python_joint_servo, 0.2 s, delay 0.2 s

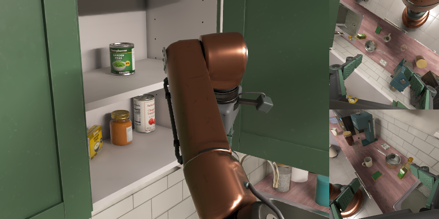R joints 33 77 1 91 -63 85 -59, 527 -339 1393, 37 69 -63, 93 -27 24, 138. L joints 161 75 -123 79 -39 99 -120, 420 226 1651, 26 -22 -94, -45 83 -32, 121. Torso joints 561. Camera -162 792 2026, 77 -57 -30, -60 -80 -2
right.servo_j([0.574, 1.342, 0.013, 1.588, -1.094, 1.476, -1.032])
right.gripper.move(0.138)
left.servo_j([2.818, 1.311, -2.143, 1.370, -0.678, 1.726, -2.090])
left.gripper.move(0.121)
torso.move(0.561)

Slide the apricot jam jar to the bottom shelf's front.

right.servo_j([0.573, 1.341, 0.013, 1.589, -1.094, 1.475, -1.032])
left.servo_j([2.732, 1.410, -2.009, 1.471, -0.782, 1.526, -1.756])
left.gripper.move(0.113)
